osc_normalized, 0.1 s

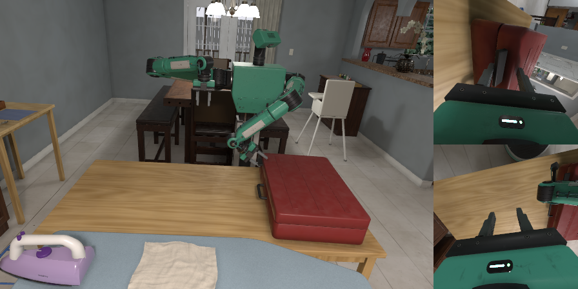R 424 -333 1231, 0 0 -100, 1 100 0, 48. L 458 17 921, 3 84 -55, 2 55 84, 52. Base. Camera 1864 -295 1633, -91 3 -41, 1 100 6

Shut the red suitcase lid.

[0.000, 0.000, 0.000, 0.000, 0.000, 0.000, 0.12, 0.000, 0.000, 0.000, 0.000, 0.000, 0.000, -0.24, 0.000, 0.000, 0.000]
